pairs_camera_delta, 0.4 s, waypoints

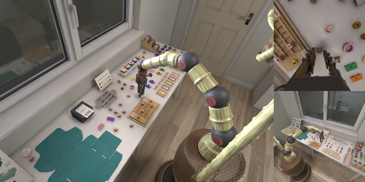R 27 10 1424, -7 70 71, -50 -64 58, 28. Base. Camera 1085, 7 -69 -72

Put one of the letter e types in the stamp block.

position x=-2 y=+12 z=+12 rotation rx=-0.1 ry=+0.9 rz=+0.9
